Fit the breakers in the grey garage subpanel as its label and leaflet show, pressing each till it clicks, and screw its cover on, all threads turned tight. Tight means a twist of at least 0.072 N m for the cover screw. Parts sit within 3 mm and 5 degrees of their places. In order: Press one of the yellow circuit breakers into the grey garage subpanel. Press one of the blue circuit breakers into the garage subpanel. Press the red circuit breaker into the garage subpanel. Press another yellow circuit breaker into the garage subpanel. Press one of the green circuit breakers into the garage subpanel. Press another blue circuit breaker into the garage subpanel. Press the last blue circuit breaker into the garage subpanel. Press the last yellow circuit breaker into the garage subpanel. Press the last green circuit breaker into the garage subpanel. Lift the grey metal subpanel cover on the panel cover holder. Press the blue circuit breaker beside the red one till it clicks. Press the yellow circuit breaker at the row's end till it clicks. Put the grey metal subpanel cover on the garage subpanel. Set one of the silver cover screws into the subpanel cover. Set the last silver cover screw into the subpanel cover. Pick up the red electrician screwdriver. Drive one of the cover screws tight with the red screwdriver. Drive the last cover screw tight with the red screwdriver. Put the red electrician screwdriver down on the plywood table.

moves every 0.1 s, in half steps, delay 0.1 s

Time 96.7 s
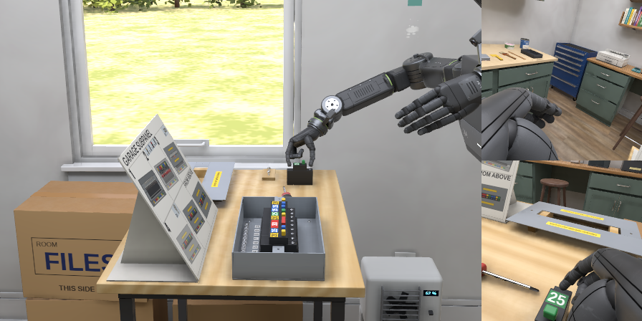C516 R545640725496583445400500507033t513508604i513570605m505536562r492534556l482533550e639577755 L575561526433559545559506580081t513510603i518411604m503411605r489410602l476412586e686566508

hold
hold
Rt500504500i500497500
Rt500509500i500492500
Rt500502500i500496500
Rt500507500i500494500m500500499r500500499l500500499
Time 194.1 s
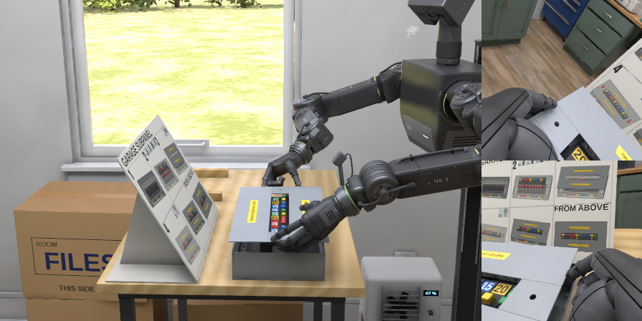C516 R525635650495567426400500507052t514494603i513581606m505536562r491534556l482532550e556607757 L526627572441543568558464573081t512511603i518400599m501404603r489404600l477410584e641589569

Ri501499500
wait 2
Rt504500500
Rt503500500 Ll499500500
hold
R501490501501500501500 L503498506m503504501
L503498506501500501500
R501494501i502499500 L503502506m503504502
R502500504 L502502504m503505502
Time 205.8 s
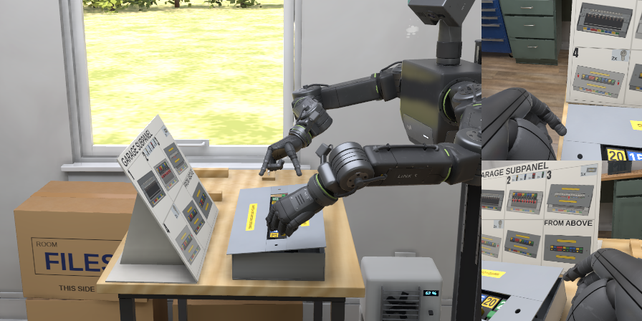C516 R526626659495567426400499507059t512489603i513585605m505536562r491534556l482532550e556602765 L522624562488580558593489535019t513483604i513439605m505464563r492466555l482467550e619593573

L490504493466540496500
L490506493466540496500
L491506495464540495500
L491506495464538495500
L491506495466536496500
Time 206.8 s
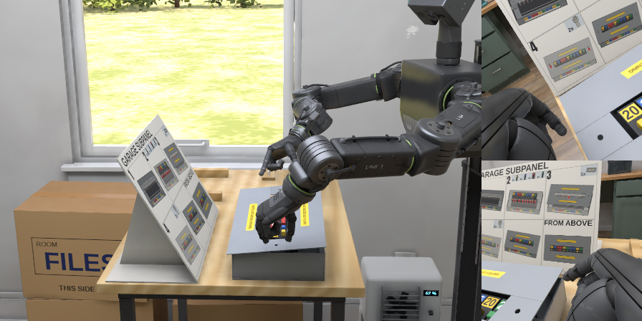C516 R526626659495567426400499507059t512489603i513585605m505536562r491534556l482532550e556602765 L518630558512597523599489493019t512483604i513439605m505464563r492466555l482467550e600590582

L503534511
L505518515
L504506517
L504500517
L504498517
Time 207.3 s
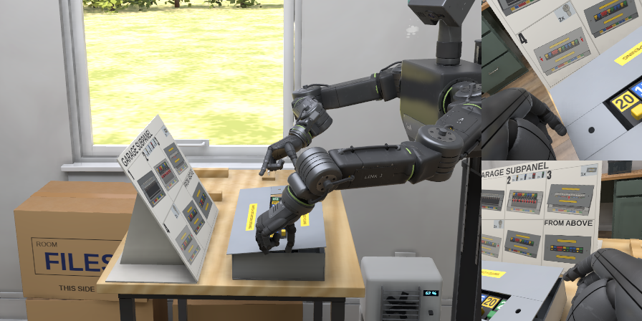C516 R526626659495567426400499507059t512489603i513585605m505536562r491534556l482532550e556602765 L519636560512597521599489492019t512483604i513439605m505464563r492466555l482467550e602593581

L504498514
Li500500501
Lt502501501
hold
hold
Lt503500500
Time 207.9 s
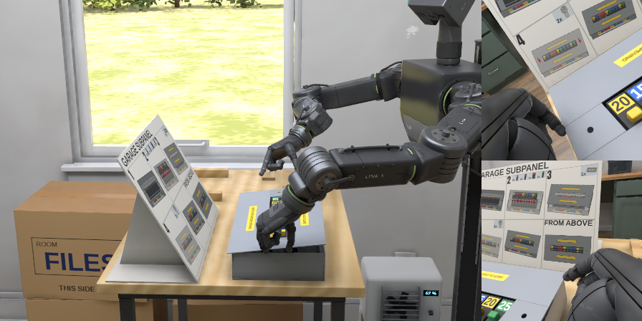C516 R526626659495567426400499507059t512489603i513585605m505536562r491534556l482532550e556602765 L519636561512597521599489492020t512483605i513439605m505464563r492466555l482467550e603593581

hold
hold
Lt504501500
hold
Li501500499
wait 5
Lt501497499i500501500
Lt501492499i500506500m500500498r500500499l500499499
Lt501488498i501509499m500500497r500500497l501500498
Lt501491499
Lt501497499i501504499m500500497l501500498
Lt501503500i500501500m500500497r500500498l500500498
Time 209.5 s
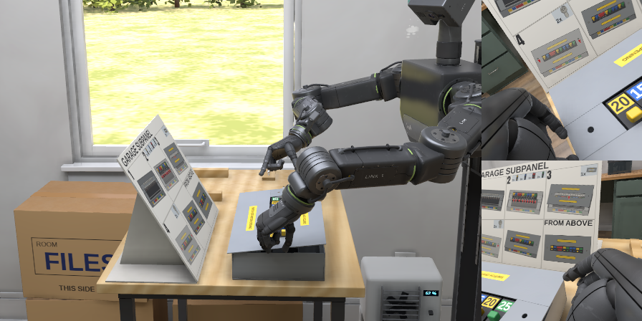C516 R526626659495567426400499507059t512489603i513585605m505536562r491534556l482532550e556602766 L519636561512597521599489492008t512475603i513444604m505464560r492466553l483467548e603593581

Lt501504501i500498501r500500498
Lt501505501i500497501r500499498l500499499
Lr500499500
Lt501504501i500498500m500500501r500500501l500500501
Li500498500m500500502r500500502
Li500498500l500501502
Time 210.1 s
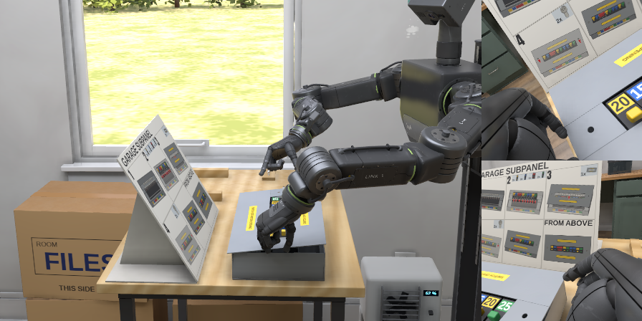C516 R526626659495567426400499507059t512489603i513585605m505536562r491534556l482532550e556602766 L519636561512597521599489492015t512480604i513442605m505464558r492466552l482467547e603593581

Lt501502500m500500502r500500502
Li500498500m500500502
Ll500500501
hold
L502498507r500500501
hold
L500498508m500500501
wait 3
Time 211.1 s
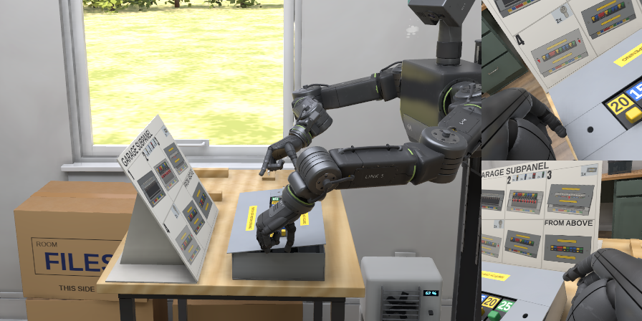C516 R526626659495567426400499507059t512489603i513585605m505536562r491534556l482532550e556602765 L519636561512597521599489492016t511481604i513441605m505464561r492466554l482467549e603593581

hold
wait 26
L502498491
L502496483
L502482480
L502466486t500501500i500499500m500500501r500500501l500500501
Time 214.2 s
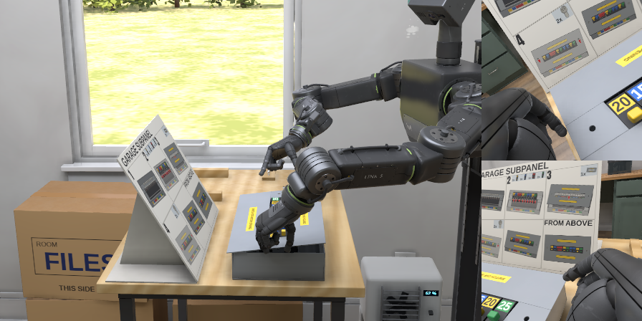C516 R526626659495567426400499507059t512489603i513585605m505536562r491534556l482532550e556602765 L518636560512597521599489492017t512482604i513440605m505464561r492466554l482467549e601593582

L501454493
L503452497
L504462501
L503478503
hold
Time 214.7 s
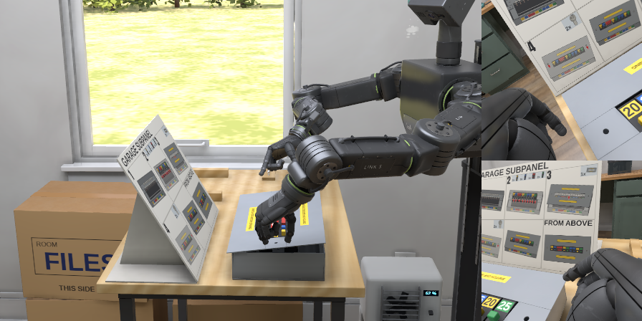C516 R526626659495567426400499507059t512489603i513585605m505536562r491534556l482532550e556602765 L518629558512597521599489492018t512482604i513439605m505464562r492466555l482467550e600589582

hold
hold
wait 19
L497496516501492499500t500498500i500501500
L487496532503482494500t500497500i500502500e504496498
L477496549504472493500t501491499i501508499m500499499r500500499l501500499
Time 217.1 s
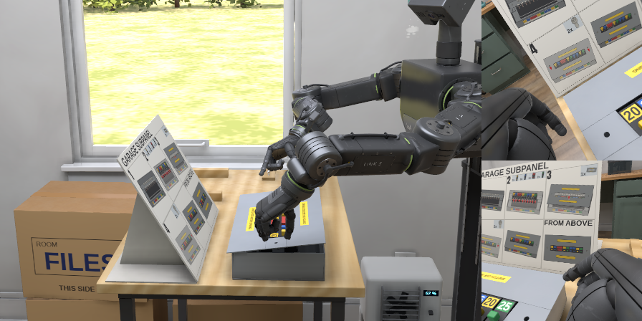C516 R526626659495567426400499507059t512489603i513585605m505536562r491534556l482532550e556602765 L517628559512597522599488496017t512481604i513439605m505464562r492466555l482467550e600589582

L469496564505462488500t500501500i500500501m500499500r500501500l501500500
L463496574506456487500t501493499i501507499m500500499r500500499
L460498580506452487500t500503501i499498501m500500501r500500501l500500501
L459498581506452487500
L460498580506452487500
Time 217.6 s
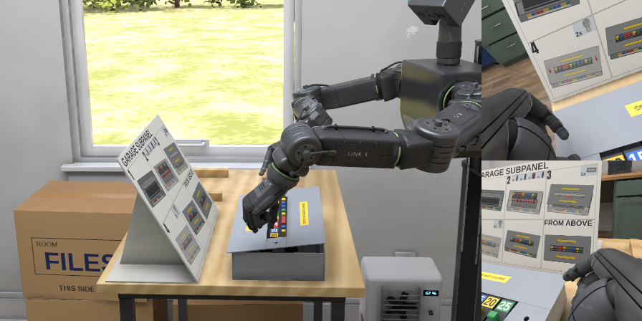C516 R526626659495567426400499507059t512489603i513585605m505536562r491534556l482532550e556602765 L510628573514595529595479523013t513478604i513443605m505464562r492466555l482467550e599589583

L460498580506452487500i500499500
L459498581505450486500
L459498581505450486500
L460496580505450486500e447480546
L464498575506454487500e446476548
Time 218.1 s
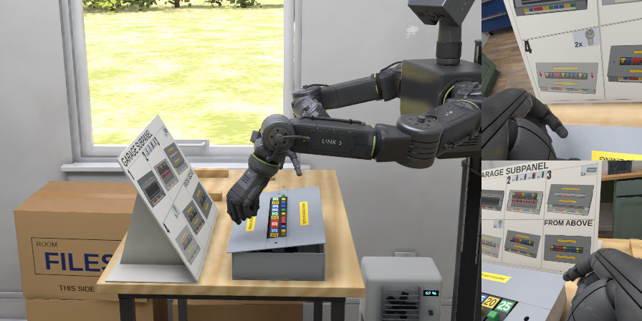C516 R526626659495567426400499507059t512489603i513585605m505536562r491534556l482532550e556602765 L502628589512592537580469551015t513480605i513442605m505463562r492466556l482467550e591587589

L468500565505460488500e454474548
L476512554504468490500e461482543
L483528539503476494500e468496533
L491542524
L496550513
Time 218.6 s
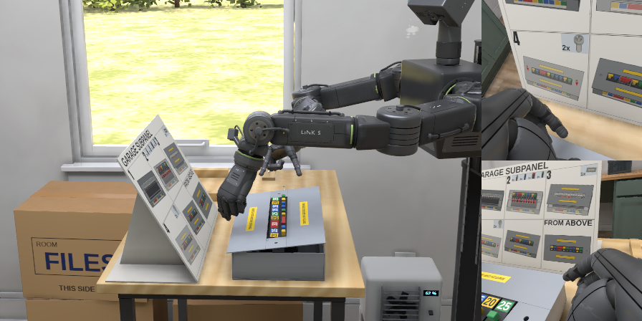C516 R526626659495567426400499507059t512489603i513585605m505536562r491534556l482532550e556602765 L496631599509590542565463566015t513480605i513442605m505463562r492466556l482467550e585585596

L506540505
L511524502
L517510502500500500500
L517502502
L513500501
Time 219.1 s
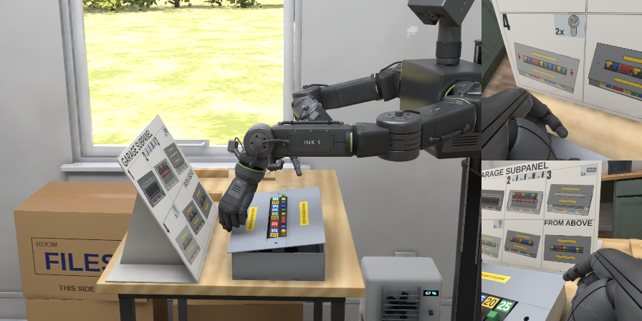C516 R526626659495567426400499507059t512489603i513585605m505536562r491534556l482532550e556602765 L498637599509590542565463567015t513480605i513441606m505463562r492466556l482467550e586587595

hold
hold
hold
Li499502500
Li499503499
hold
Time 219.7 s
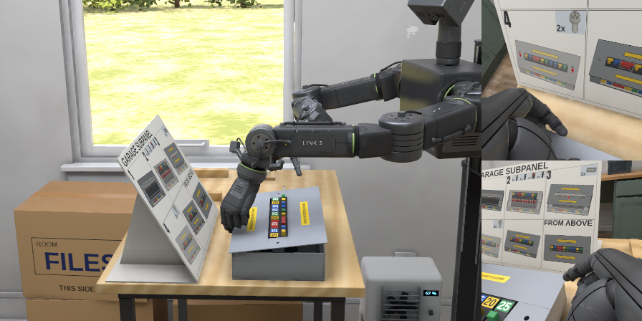C516 R526626659495567426400499507059t512489603i513585605m505536562r491534556l482532550e556602765 L498637599509590542565462566016t513480605i513440606m505463562r492466556l482467550e587587594

hold
hold
hold
hold
hold
hold
Li500503500
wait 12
Li501503499
hold
hold
L497492503
L489484503
L487460502
L494430497500504503500i499499501
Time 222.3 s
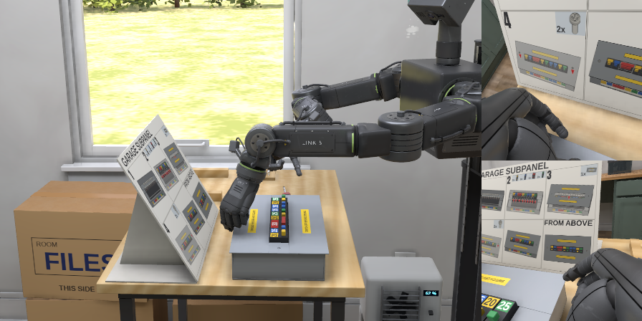C516 R526626659495567426400499507059t512489603i513585605m505536562r491534556l482532550e556602765 L498636599509590542565462566014t513480605i513443605m505463562r492466556l482467550e586587594

L509424481503512508500i499498501
L529440459506524517500
L541466440510534522500
L549486428511540526500
L552494425513542528500
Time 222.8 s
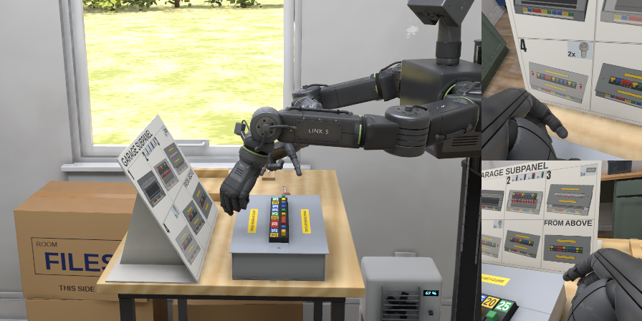C516 R526626659495567426400499507059t512489603i513585605m505536562r491534556l482532550e556602765 L499626594507590544573465559015t513480605i513442606m505463562r492466556l482467550e590584590

L552498425513542528500
L550498427511542529500
L550498427511542529500
L550500424511544529500
L550500424511544529500
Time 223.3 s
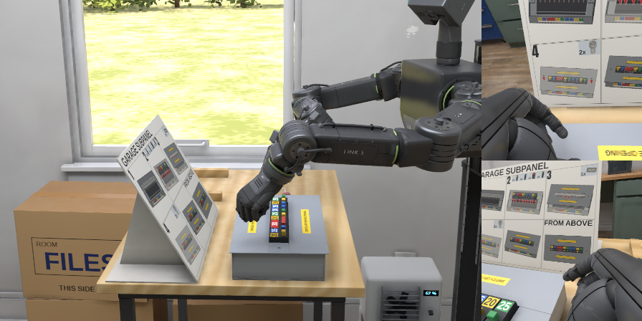C516 R526626659495567426400499507059t512489603i513585605m505536562r491534556l482532550e556602765 L510625578504586550593479529015t513480605i513442606m505463562r492466556l482467550e603590580

L549500425513542528500
L547500427511540526500
L541502446510534522500
L530500467505524515500
hold
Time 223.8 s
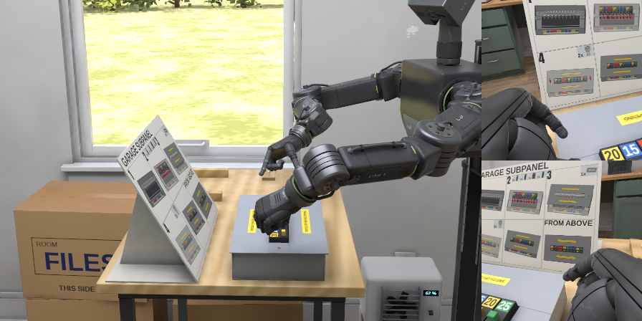C516 R526626659495567426400499507059t512489603i513585605m505536562r491534556l482532550e556602765 L517625564503583556600493504015t513480605i513442606m505463562r492466556l482467550e599590583

hold
hold
L504496504500500500500
hold
hold
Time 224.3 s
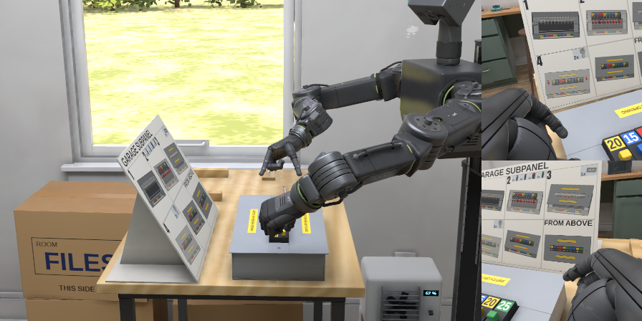C516 R526626659495567426400499507059t512489603i513585605m505536562r491534556l482532550e556602765 L519625562503583556600497499015t513480605i513442606m505463562r492466556l482467550e594588586

hold
hold
L506498505
hold
hold
hold
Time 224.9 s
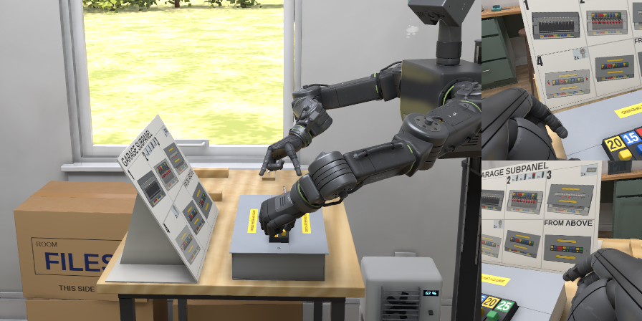C516 R526626659495567426400499507059t512489603i513585605m505536562r491534556l482532550e556602765 L519625562503582557600497499015t513480605i513442606m505463562r492466556l482467550e595588586

hold
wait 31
L520502508503502508500
L540504512505502518500
L569506516509504529500
L592504521510506539500
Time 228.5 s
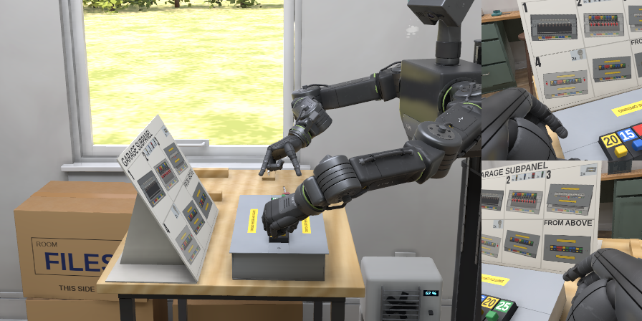C516 R525626659495567426400500507059t512489603i513585605m505536562r491534556l482532550e556602765 L523627563498581558600504498015t513480605i513442606m505463562r492466556l482467550e607594578

L603504526512508543500
L603504529514508545500
L592508527512508540500
L578514522510506533500
L555528514508504524500
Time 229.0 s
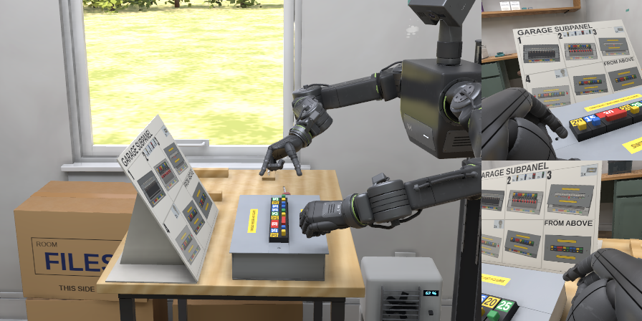C516 R526626659495567426400499507059t512489603i513585605m505536562r491534556l482532550e556602766 L539628567481575564595529494015t513480605i513442606m505463562r492466556l482467550e633597570

L534542510505502515500
L513544506e502528504
L503540506e493536507
L496526504
L492514503
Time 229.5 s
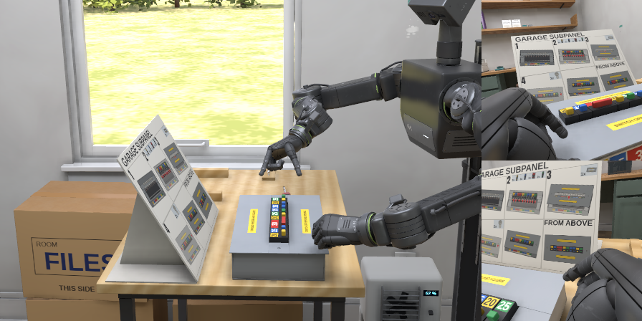C516 R525626659495567426400499507059t512489603i513585605m505536562r491534556l482532550e556602766 L544635568475571566592538494015t513480605i513442606m505463562r492466556l482467550e640599570

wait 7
Lt499499500
hold
Lt499498499
hold
hold
hold
hold
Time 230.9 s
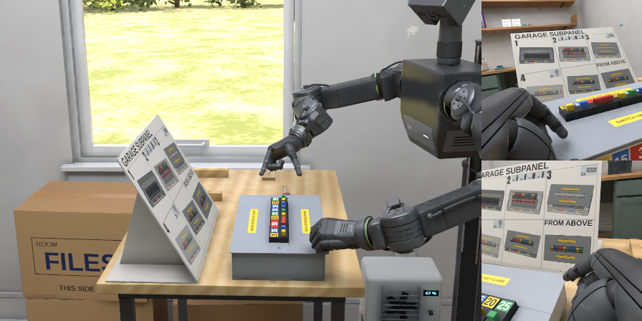C516 R526626659495567426400499507059t512489603i513585605m505536562r491534556l482532550e556602765 L543637568475571566592538494015t513480604i513442606m505463562r492466556l482467550e638601571

hold
hold
hold
Lt500498500
hold
hold
hold
hold
hold
hold
hold
hold
Lt500497500
hold
hold
hold
Lt499498500
hold
hold
hold
hold
hold
Lt500497499
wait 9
L500498503
Le493512502
L497498503
hold
hold
hold
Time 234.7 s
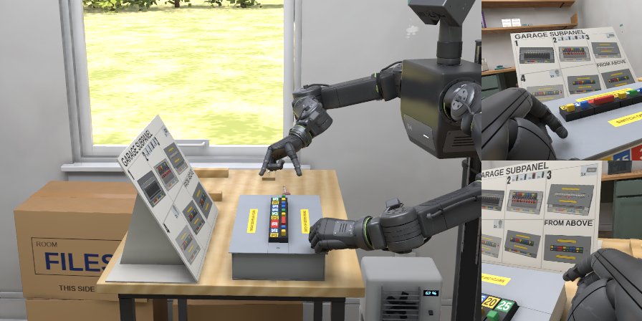C516 R526626659495567426400499507059t512489603i513585605m505536562r491534556l482532550e556602765 L542637568475571566592538494015t513480604i513442606m505463562r492466556l482467550e638602571

hold
hold
hold
hold
hold
hold
hold
Lt499498500
hold
hold
Lt500498499
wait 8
Lt500497500
L506494503e501508501
L514486502e511504499
L513470498500500497500e511498499
L498446493498500493500t500499501
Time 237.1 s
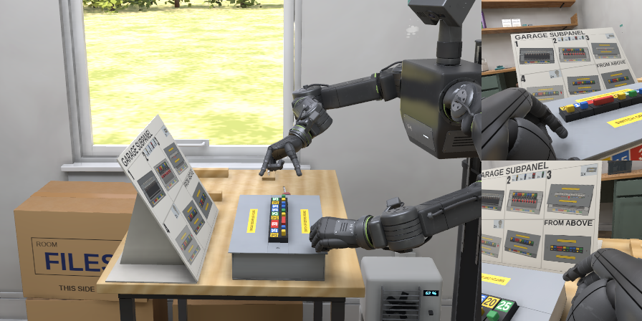C516 R526626659495567426400499507059t512489603i513585605m505536562r491534556l482532550e556602765 L543635568476571566593537494013t512478604i513442606m505463562r492466556l482467550e639603571

L469438483495500485500t500502501
L432450471490498472500t500502500
L410468465487498467500
L411482468487496467500
L431486478489496474500
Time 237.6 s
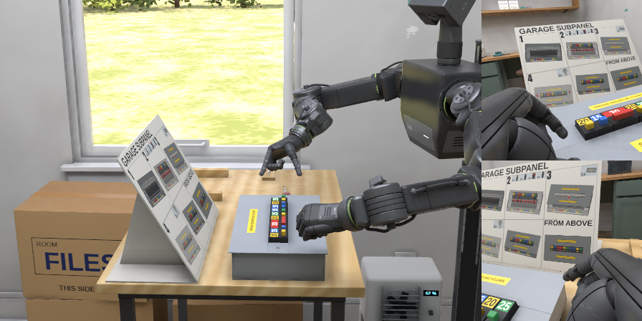C516 R526626659495568426400499507059t512489603i513585605m505536562r491534556l482532550e556602765 L534628563485576563597524493014t512479604i513442606m505463562r492466556l482467550e627603573

L460490491492498482500
hold
hold
hold
hold
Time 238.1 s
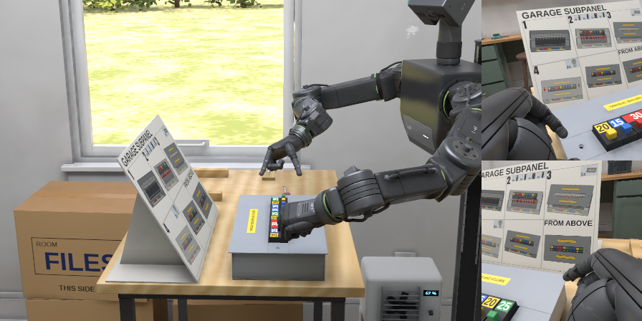C516 R526626659495567426400499507059t512489603i513585605m505536562r491534556l482532550e556602765 L527627561493580560599514493014t512480604i513442606m505463562r492466556l482467550e611599578

hold
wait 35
L502496504
L494496513497494494500
L486496525497486489500
L472496540493476480500e522494490
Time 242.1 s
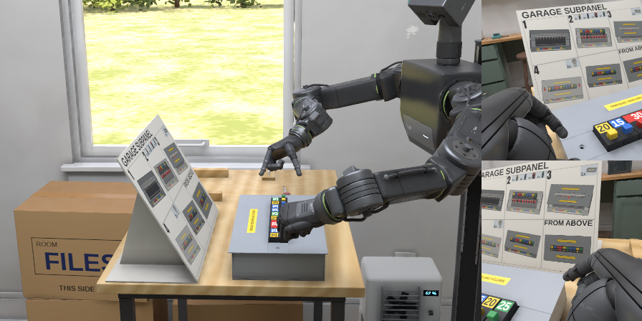C516 R526626659495567426400499507059t512489603i513585605m505536562r491534556l482532550e556602765 L526627561493580559599513495014t512480604i513442606m505463562r492466556l482467550e611599577

L463494553493468475500
L456492560490464472500
L454492566491462471500
L451492566490460469500
L451492566490460469500
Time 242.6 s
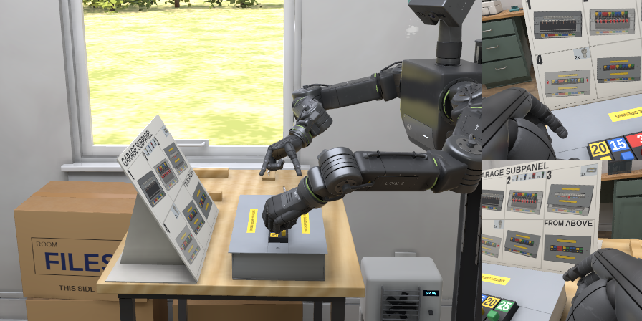C516 R526626659495567426400499507059t512489603i513585605m505536562r491534556l482532550e556602765 L518626571496585553599495516014t512480604i513442606m505463562r492466556l482467550e613597576

L448492566490460469500
L448494566490460469500
L447498571490458469500
L445500572489458468500
L446502575489460468500e412468558
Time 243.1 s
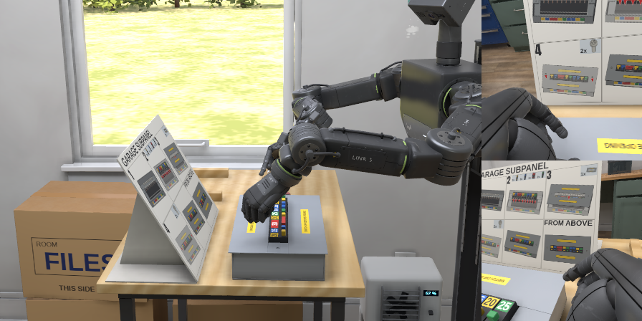C516 R526626659495567426400499507059t512489603i513585605m505536562r491534556l482532550e556602765 L508626584501588547587476542014t512480604i513442606m505463562r492466556l482467550e601593582

L446504575489462468500e411458568
L452506567489466474500e418456566
L459510557490470478500e425462567
L472524540492478485500e446480554
L483540525495486490500e461496540
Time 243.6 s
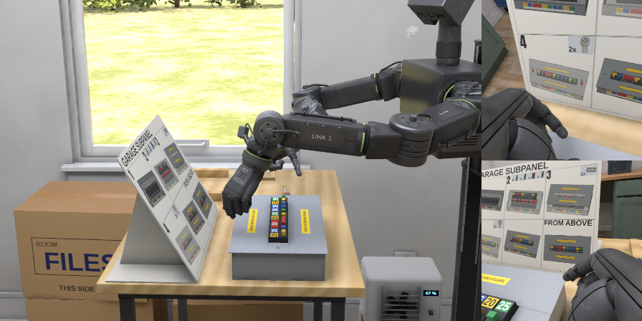C516 R525626659495567426400499507059t512489603i513585605m505536562r491534556l482532550e556602765 L499628596508590543570464562014t512480604i513442606m505463562r492466556l482467550e589587592

L495550514
L502548507
L509532502
L513518501
hold
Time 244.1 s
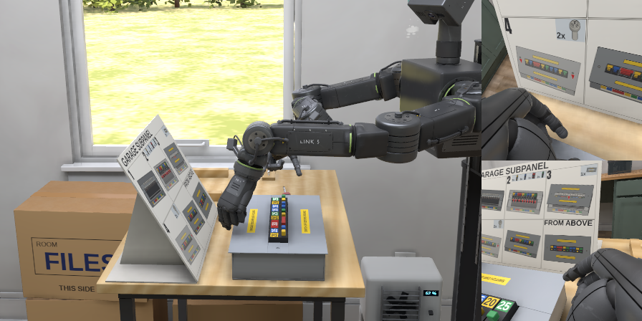C516 R526626659495567426400499507059t512489603i513585605m505536562r491534556l482532550e556602765 L497637598509590542565463566014t512480604i513442606m505463562r492466556l482467550e586588595

L509500502
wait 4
Li500501499
L504498501
hold
hold
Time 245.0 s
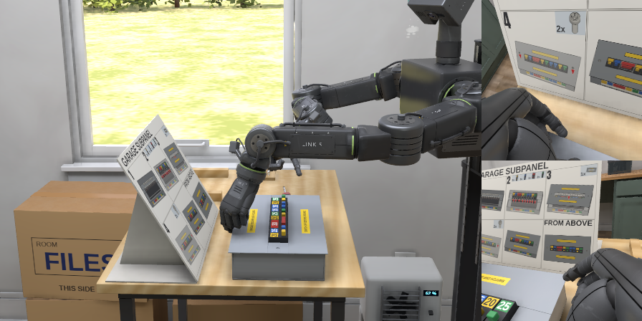C516 R525626659495567426400499507059t512489603i513585605m505536562r491534556l482532550e556602765 L498637598509590542565463566015t512480604i513441605m505463562r492466556l482467550e586589594

hold
hold
hold
hold
hold
hold
hold
Li499502500
hold
hold
Li500503500
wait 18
Li500503499
hold
hold
hold
R503504500 L499484501
R501512499 L493470502
R503518497 L497448497500504506500
R501522496 L504436493502512510500i501500500
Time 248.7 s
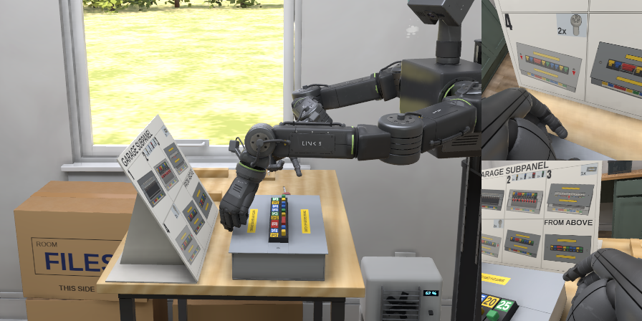C516 R526627659495567426400499507059t512489603i513585605m505536562r491534556l482532550e556602765 L497635598509590542565463566014t512480604i513443605m505463562r492466556l482467550e586587595

R501524496 L516446482504522520500i500498500
R501526496 L524464473507530525500
R501526496 L530482467509536529500
R501526496 L531490466509538532500
R500524497 L532494464510538533500
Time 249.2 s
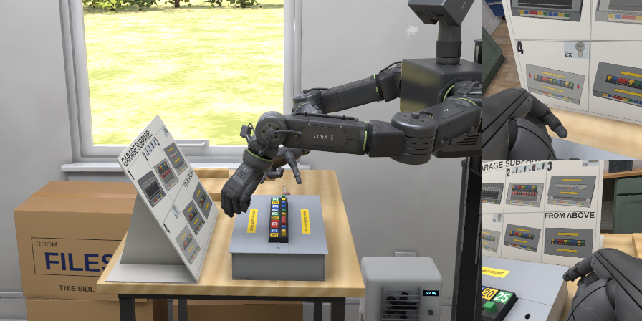C516 R526633658495567426400500507059t512489603i513585605m505536562r491534556l482532550e557606764 L500627594504590544580471553014t512480604i513442605m505463562r492466556l482467550e595588586

R500522497499500499500 L532494464509538535500
R501520499 L532494464510538533500
R501518499 L531494466509538535500
R501514499 L531494466510538533500
R501512499 L534494463507538534500
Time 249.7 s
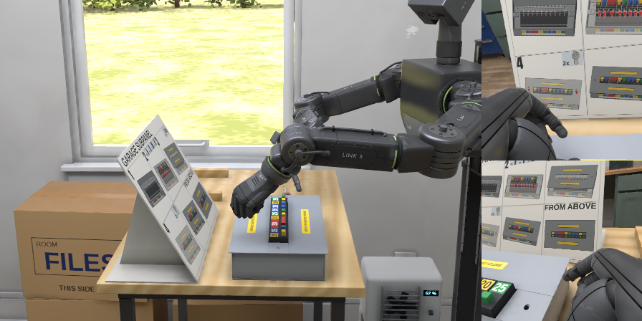C516 R525637657495567426400500507059t512489603i513585605m505536562r491534556l482532550e557608763 L505626588496587549594486531014t512480604i513442605m505463562r492466556l482467550e604592580

R501512499 L546496447509538532500
R503510497 L559496429509538532500
R501506496e497500492 L574498413509536529500e531512490
R501502496e497498492 L580500405507532528500
R501500496e497496492 L575500414505524521500
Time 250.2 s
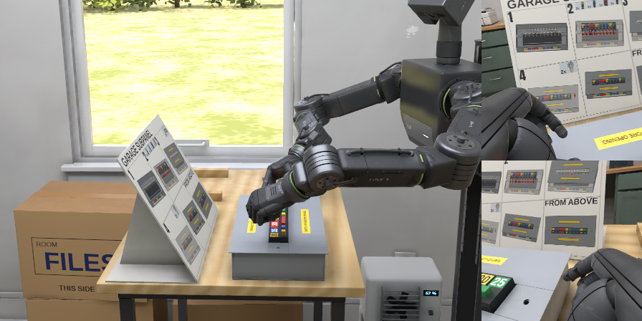C516 R525639656495567426400500507059t512489603i513585605m505536562r491534556l482532550e557609762 L516626574491582556600508504015t512480604i513442605m505463562r492466556l482467550e612596576

L562500432504518517500
R501498499 L540500458502512510500
Ri499505498
hold
Ri500506498
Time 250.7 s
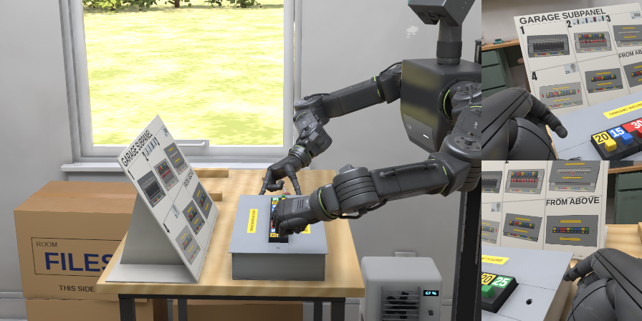C516 R525639655495567426400500507059t512489603i512586605m505536562r491534556l482532550e557609761 L525626563490580559598517494015t512480604i513442605m505463562r492466556l482467550e613597576

hold
hold
Rt501500500i501500500
R500498500i500498501
hold
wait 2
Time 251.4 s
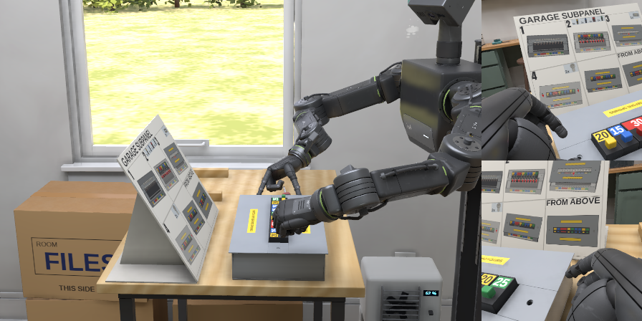C516 R525639655495567426400500507062t512489603i512590603m505536562r491534556l482532550e557609761 L525626563490580559598517493015t512480604i513442605m505463562r492466556l482467550e613596576

Rt502501500i501498500
R501500499i501498501
hold
hold
Rt502502500
hold
